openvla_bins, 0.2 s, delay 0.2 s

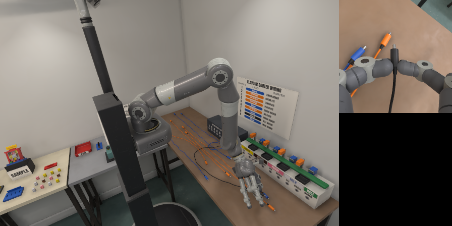R 447 395 874, 46 87 -19, -62 16 -76, 5, tips 0 -16 158, 30 95 176, 0 13 160, -30 98 175. Base. Camera 882, -14 -88 -45

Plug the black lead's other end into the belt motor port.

146 128 121 118 105 118 0 128 128 128 128 128 128 128 128 128 128 128 128 128 128 128
